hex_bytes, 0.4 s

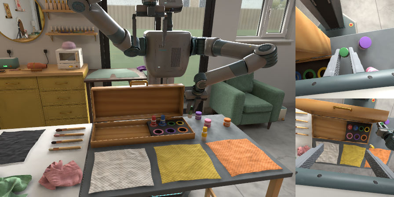R 9 89 984, 0 100 0, 99 0 15, 128. L 280 525 1149, -7 91 42, 99 0 16, 26. Base. Camera 600, 0 36 93, 100 -1 0

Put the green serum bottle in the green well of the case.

8008008008008008000007F4803783800800800DAB800800800
